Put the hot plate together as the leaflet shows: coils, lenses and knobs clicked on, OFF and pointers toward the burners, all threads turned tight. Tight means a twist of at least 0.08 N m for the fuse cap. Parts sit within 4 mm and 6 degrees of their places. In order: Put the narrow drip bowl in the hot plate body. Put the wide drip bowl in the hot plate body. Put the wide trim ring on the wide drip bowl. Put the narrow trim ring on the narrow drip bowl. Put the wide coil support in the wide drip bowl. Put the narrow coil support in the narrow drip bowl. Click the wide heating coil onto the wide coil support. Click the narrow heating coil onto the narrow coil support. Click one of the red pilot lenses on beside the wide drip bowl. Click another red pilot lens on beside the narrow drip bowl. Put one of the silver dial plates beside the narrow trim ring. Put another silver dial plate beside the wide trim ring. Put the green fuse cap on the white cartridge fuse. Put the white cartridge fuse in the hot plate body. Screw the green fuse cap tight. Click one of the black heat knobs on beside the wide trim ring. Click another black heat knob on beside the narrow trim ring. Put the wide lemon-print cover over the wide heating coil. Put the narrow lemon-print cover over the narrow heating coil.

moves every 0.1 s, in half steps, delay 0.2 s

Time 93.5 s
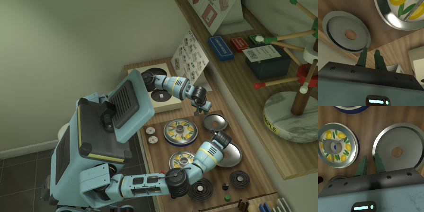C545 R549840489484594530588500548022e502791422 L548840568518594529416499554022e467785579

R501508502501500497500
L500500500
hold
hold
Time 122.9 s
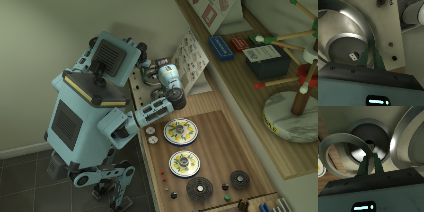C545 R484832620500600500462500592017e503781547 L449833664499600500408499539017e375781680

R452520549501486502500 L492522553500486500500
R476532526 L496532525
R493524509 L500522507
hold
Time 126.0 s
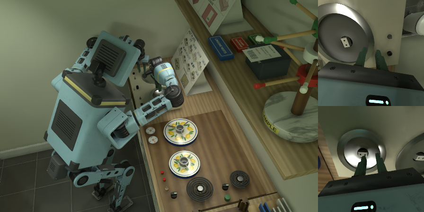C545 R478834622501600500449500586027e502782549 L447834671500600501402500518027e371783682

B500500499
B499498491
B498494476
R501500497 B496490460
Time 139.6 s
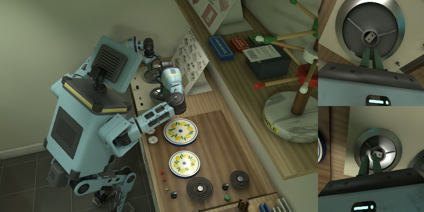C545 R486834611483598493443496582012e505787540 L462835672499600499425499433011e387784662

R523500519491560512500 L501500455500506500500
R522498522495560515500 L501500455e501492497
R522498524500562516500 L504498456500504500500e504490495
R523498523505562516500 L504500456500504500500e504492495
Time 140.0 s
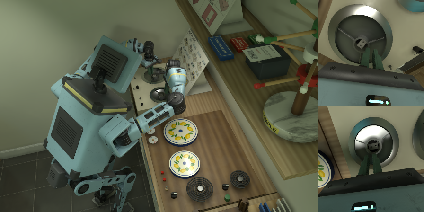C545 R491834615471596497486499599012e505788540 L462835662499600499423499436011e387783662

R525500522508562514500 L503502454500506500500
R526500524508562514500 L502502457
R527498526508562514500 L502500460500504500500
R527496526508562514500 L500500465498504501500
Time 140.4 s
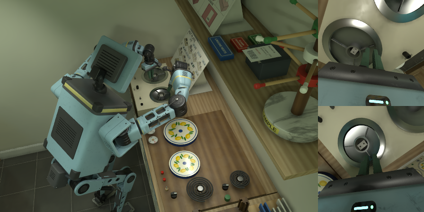C545 R496834620464592516532496595012e508790535 L463835653499600500421499439011e388782661

R527496526508560514500 L500500469498504501500
R529498525508558514500 L502500476
R527500521508554514500e509494476 L502500480500502500500
R521498516506542510500e507494480 L501500483
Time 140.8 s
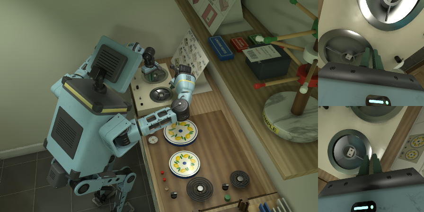C545 R502833626467586538571497570012e511792529 L463835645499600499419499441011e389782660

R512496509504526507500e503494486 L502500487
R505500504502512503500e502500492 L500500493
hold
hold
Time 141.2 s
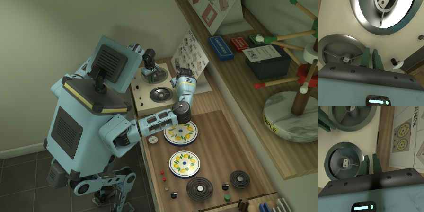C545 R505833629473583549587500549012e511790526 L464834642499600499419499441011e390781660

hold
B500499499
B498496494
B496490483
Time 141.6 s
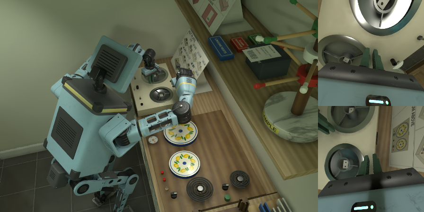C545 R506833628473582550588500548012e512791525 L464835642499600499419499441011e390781659

B493484471
B490477460
B488472452
B486469446
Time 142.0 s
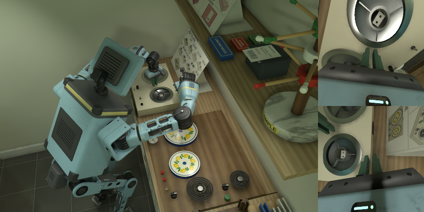C545 R515833612477583552591500541012e513791508 L474835628499600499415499448011e402781651

B485467443
B485467442
B486469445
B487471449
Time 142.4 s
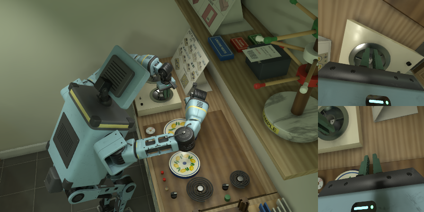C545 R531833572486582555597500525012e512791471 L494835595498600500407498463011e427781630

B489475457
B492481466
B495488478
B498494489
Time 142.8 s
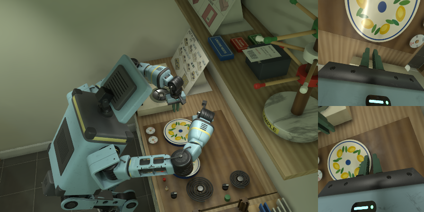C545 R539833539493582557599500512012e506791441 L505834567498600500403499476011e443781611

R500502504 B500496494
B501493487
B501485476
B502478464
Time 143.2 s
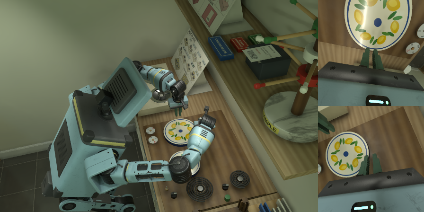C545 R541833532495583556600500509012e505791435 L508835561499600500402499479011e448781606

B502472456
B502469449
B502466445
B502465444
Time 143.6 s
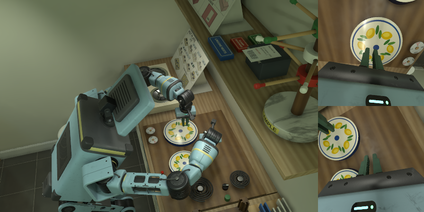C545 R549833501502583556600500496012e500791409 L519835534498600500400498491011e465781587

B502466445
B502469448
B502472453
B501477462
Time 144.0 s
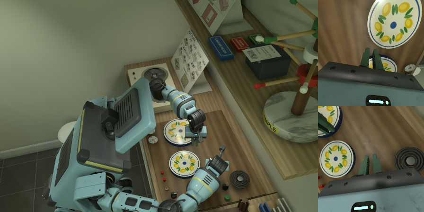C545 R552833459512582556598500480012e490791377 L529835497498600501400498508011e484781558

B501483472
B501489482
L500500504
hold
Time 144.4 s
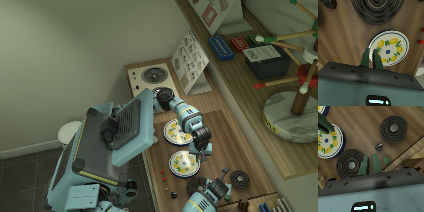C545 R551833436517582554596500471012e482791360 L532834476499600501401499517011e493781541

hold
hold
hold
hold
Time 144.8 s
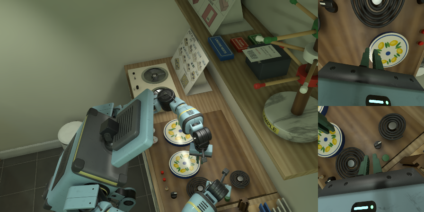C545 R551833437517582554596500471012e482791361 L532835476499600500401499517011e493781541

hold
R500500500500500500488 L496500498500500500489
R498506501 L478502478500504500500
R497514502 L456502454500508500500
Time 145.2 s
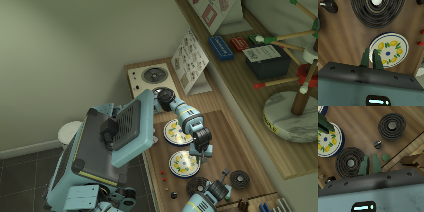C545 R551833437517582554596500471012e482791360 L532835476499600500401499517005e493781541

R497518502498500501500 L433504430499510498500
R498518501 L420504420499512498500
R499518503 L420506420500512500500
R499518503 L428510426500512500500
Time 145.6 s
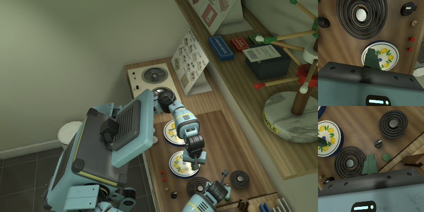C545 R551836437516583553596500471000e482792360 L519835463500600500403500524000e494781535

R498516501 L451526450
R500512500 L477536477
L491528493
hold
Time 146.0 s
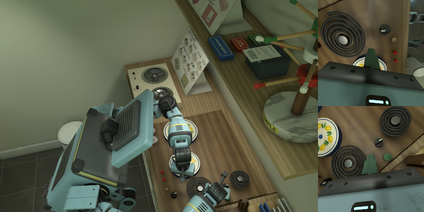C545 R551840437516583553596500471000e482794360 L508840452500600500404500529000e495782526

L500500500
hold
hold
R499516503500502500500 L508514502
R499530505 L515528502499502498500e502508496
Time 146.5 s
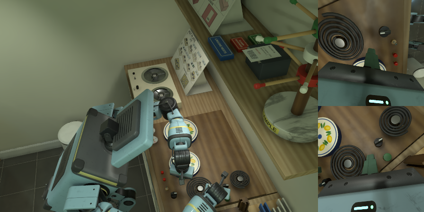C545 R551840437516583553596500471000e482794360 L507841451500600500404500529000e495783526

R498532504 L513530502
R497522502 L509520499
R492512502 L508512498
R490504503 L510504497
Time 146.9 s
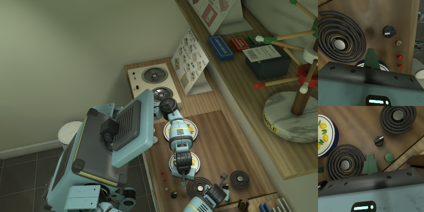C545 R550845438517583553595500470000e482796360 L510847452500600500405500530000e495785526

R490500503 L510500497
R489500504 L511500496
R489500504
L511498498
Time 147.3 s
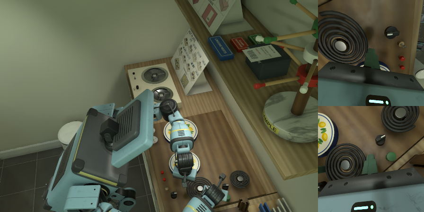C545 R549846438518583553595499469000e482796359 L511847451499600500405499530000e495785525

hold
hold
R490482506 L509480499
R490462506 L509460499
R490450506 L509446499
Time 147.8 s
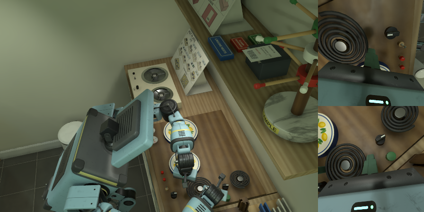C545 R549846438518583553595499469000e482796359 L511847451499600500405499530000e495785525

R491452508 L510446501
R496462516502504503500 L519458517500504496500
R502474527502510503500 L528472535498512497500
R507486535502516503500e510476524 L537482550498518497500
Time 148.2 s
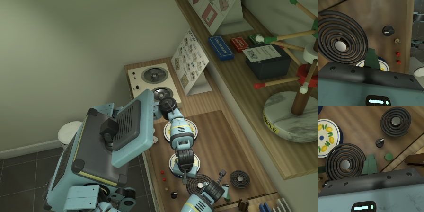C545 R549836438519583553595498469000e482791360 L511837451499600500405499531000e494781526

R507490540500522504500e508476525 L542486559498522497500
R507492543502524503500e512478532 L544490562498526497500
R506496545502522503500 L545490564498526497500
R507494547502522503500 L547490563498524497500
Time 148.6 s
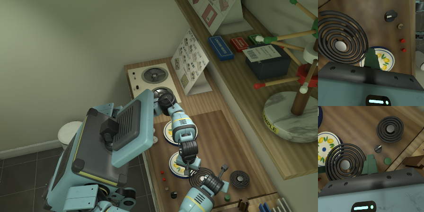C545 R553833444527583549589498454000e483786365 L517834463498600501410498544000e494781536

R505494548503524505500 L548490562498524497500
R505494551503524505500 L547492560498526497500
R503494552502522503500 L548490557498526497500
R504494554504522502500 L548490557497526495500e490498534
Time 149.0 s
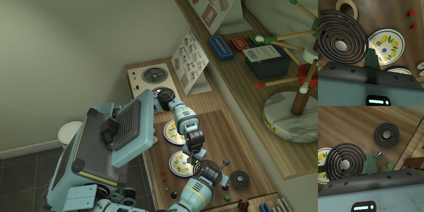C545 R557832451535583543578499438000e486782373 L525833477498600501420497560000e492783545

R502494555505522504500 L549490555497526495500
R500494556505522504500 L549488555495526496500
R500494558504522502500 L548490553495526496500
R501492560504522502500 L547490551495526496500
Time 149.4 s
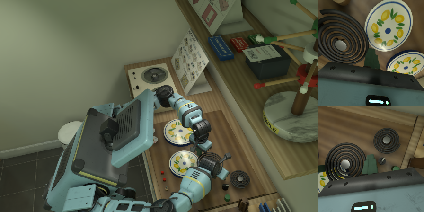C545 R561831459543583536565499424000e487779383 L534832490498600502433497574000e490783552

R500492558505522504500 L548490549496526498500
R498494555505520504500 L543492542498524497500
R496494551504516502500 L537492531495520496500
R493496544504510502500 L526494517495514496500
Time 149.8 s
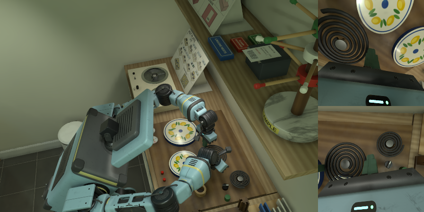C545 R564829467549583527550499413000e488776395 L543831504497600502448497585000e489784555

R493496535505504501500 L516494504495510496500
L509496492
L506496487
R489498521
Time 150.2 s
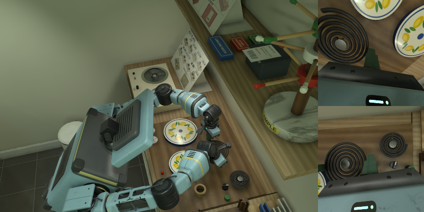C545 R565829471551583522542499409000e488776400 L547830510498600503456497590000e489784556

hold
hold
B500502503
B499507511
B497513522
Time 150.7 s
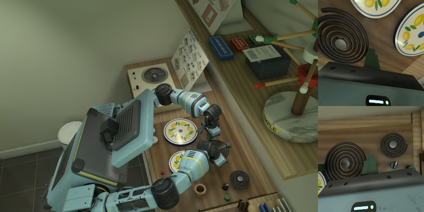C545 R565829471551583523542499409000e488776400 L547830510498600503456497590000e489784556

B495520533
B494526542
B493530549
B492532554
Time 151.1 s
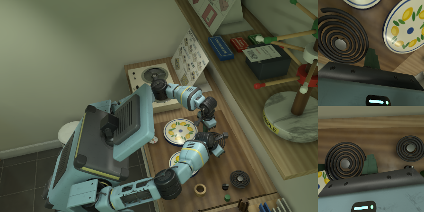C545 R562829495549583527550499413000e492776417 L541830532498600503448497585000e479784573

B491534556
B491534555
B492531552
B493528547
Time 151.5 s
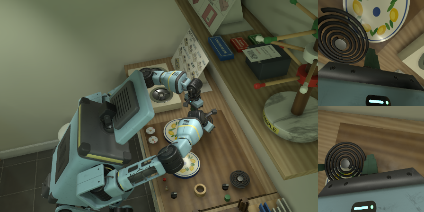C545 R550829537544583535564499423000e495776449 L524830571498600502435497576000e456784600

B494523540
B495518530
B497511519
B499505509
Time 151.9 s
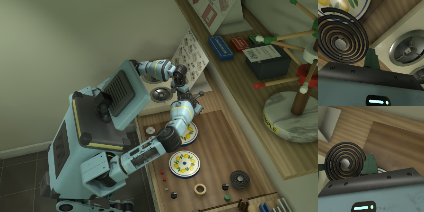C545 R537829567539583540573499431000e493776473 L507830597498600502426497567000e436784618

B502504508
B505509516
B508517529
B510525540
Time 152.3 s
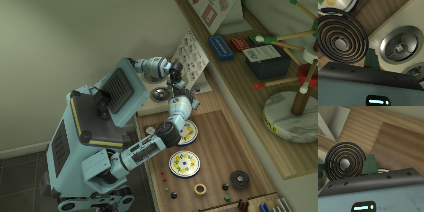C545 R535829574538583541575499434000e493776479 L503830603497600502424497565000e431784622

B512530549
B513533555
B514535558
B514535558
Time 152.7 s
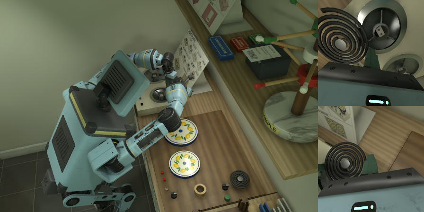C545 R522829609531583546583499445000e495776509 L487830633497600502415497553000e413784642

B513533556
B512529550
B510524542
B508519532
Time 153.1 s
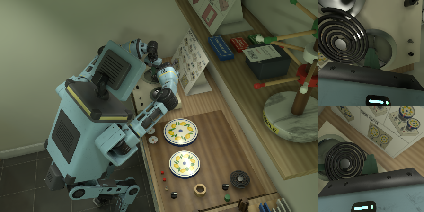C545 R501829647524583550591499460000e491776543 L462830665497600501408497538000e388784661

B505512521
hold
hold
hold
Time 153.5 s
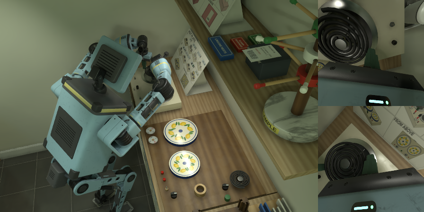C545 R490829662520583552594498466000e487776557 L450830677497600501405497532000e377784667

hold
hold
hold
hold
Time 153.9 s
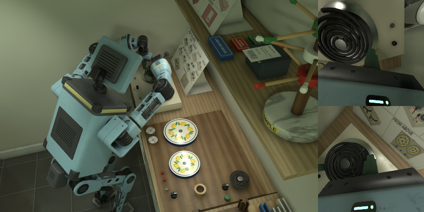C545 R491829661520583552594499466000e488776556 L451830676497600501405497532000e378784667

hold
hold
R474512511 L509510495
R473526516501494506500 L508522498497498495500
R474522515 L508520498
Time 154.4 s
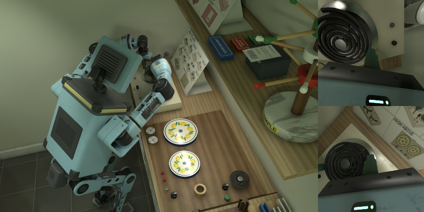C545 R491829661520583552594499466000e487776557 L451830676497600501405497532000e377785667

hold
hold
L513496490500502496500
hold
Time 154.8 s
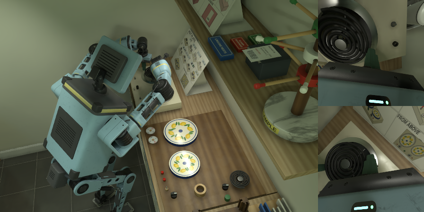C545 R490833662519583552594499466000e487778558 L450834677497600500405497531000e377786668

hold
hold
R475508505 L511504491499500494500
R475516505 L511512491
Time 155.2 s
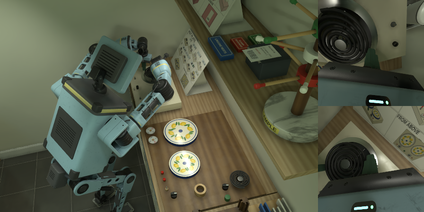C545 R490833662519583552594499466000e487778558 L450834677496600501405496532000e377786668

R475520505 L511516491
R476514507502494503500 L511514491
R476508507
L512500493
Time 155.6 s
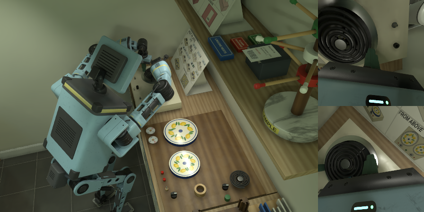C545 R490836662519583552594499467000e487780558 L450837676497600501405497531000e376788668

hold
hold
R486506504 L509504495
R492510502 L505508497
R498508501 L502506499
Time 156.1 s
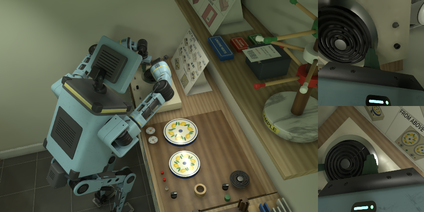C545 R490837662519583552594499467000e488780558 L450838677497600501405497531000e376789669

R500500500 L498500501
R500488500 L498490501
R498478501 L502482499
R487480505 L512486493
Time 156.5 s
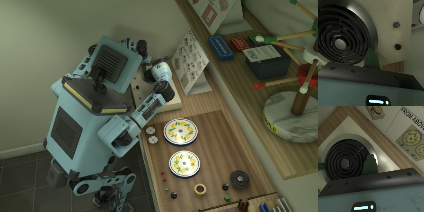C545 R490838662517583553595500469000e488781558 L450839677499600500405499532000e375789669

R476494510 L523496488
R475510508 L520506490
R478518506 L505514497
R479524503 L497516502
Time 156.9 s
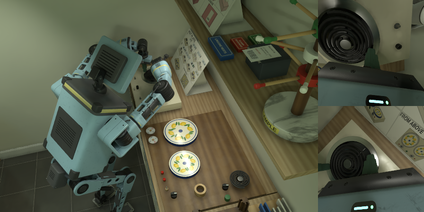C545 R490835663518583553595500468000e487780559 L453837675499600500405499532000e378789668

R476532503 L495520503
R473540502 L493528504
R472536503499496505500 L490534503
R470538504 L490534503
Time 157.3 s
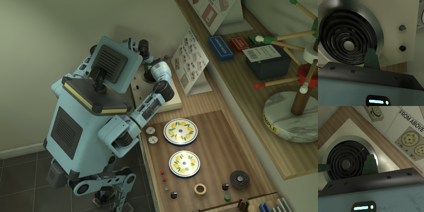C545 R490837662520582554594499467000e488781558 L454838675500600500405500532000e378789668

R471534506
hold
hold
R470520508 L491522505
